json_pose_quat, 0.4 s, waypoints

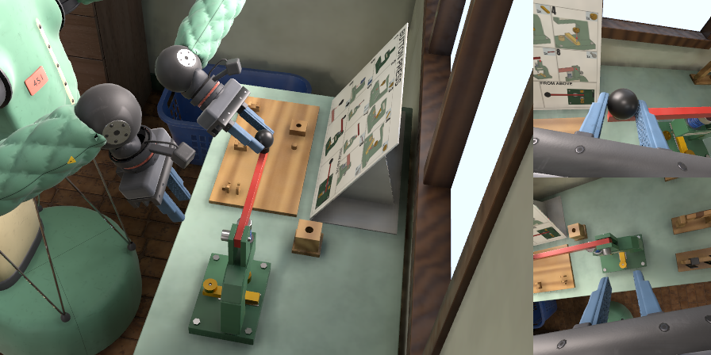R 624 -478 336, 37 14 -92, 5 -99 -13, 31. L 705 -201 242, 82 -20 -53, -23 -97 0, 36. Base. Camera 870 -1140 1122, -11 69 -72, 98 19 3
{"right": {"position": [0.624, -0.478, 0.336], "rotation": [0.068, -0.980, -0.011, -0.187], "gripper": 0.031}, "left": {"position": [0.705, -0.201, 0.242], "rotation": [0.056, 0.869, -0.104, 0.481], "gripper": 0.036}, "base": [0.000, 0.000, 0.000]}

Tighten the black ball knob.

{"left": {"position": [0.702, -0.202, 0.242], "rotation": [0.055, 0.869, -0.104, 0.480], "gripper": 0.054}}
